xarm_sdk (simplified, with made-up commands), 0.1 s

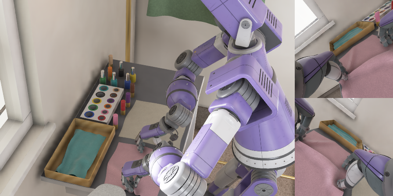R 321 44 16, -1 0 -100, 100 -1 -1, 42, tips 15 18 125, 21 75 125, 4 75 126, -12 76 122. L 329 227 28, 0 0 -100, -100 0 0, 0, tips 14 -41 126, 21 -54 127, 4 -52 127, -13 -47 122. Base. Camera 66 1254 1281, 17 -76 -63, -97 -25 4
right.set_servo_cartesian([320.8, 44.4, 16.3, -179.4, -0.2, 89.7])
right.set_gripper_position(369)
right.move_thumb(15.1, 18.3, 124.5)
right.move_index(21.0, 74.9, 125.5)
right.move_middle(4.4, 75.1, 125.6)
right.move_ring(-12.5, 75.7, 121.6)
left.set_servo_cartesian([329.2, 227.0, 27.9, 179.9, -0.1, -89.9])
left.set_gripper_position(0)
left.move_thumb(14.1, -41.1, 125.7)
left.move_index(20.6, -53.5, 126.5)
left.move_middle(4.2, -51.7, 126.5)
left.move_ring(-12.6, -46.8, 121.9)
base.move(0.0, 0.0, 0.0)

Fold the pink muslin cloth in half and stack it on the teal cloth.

right.set_servo_cartesian([320.7, 44.6, 15.1, -179.5, -0.1, 89.7])
right.set_gripper_position(370)
right.move_thumb(15.4, 18.5, 124.1)
right.move_index(21.2, 74.7, 125.4)
right.move_middle(4.4, 75.2, 125.6)
right.move_ring(-12.4, 75.8, 121.9)
left.set_servo_cartesian([329.3, 226.9, 28.2, 179.9, -0.1, -89.9])
left.move_thumb(16.8, -65.0, 116.7)
left.move_index(19.5, -38.0, 120.3)
left.move_middle(4.8, -43.2, 122.3)
left.move_ring(-12.6, -46.7, 121.9)
base.move(-0.1, -0.2, 0.0)
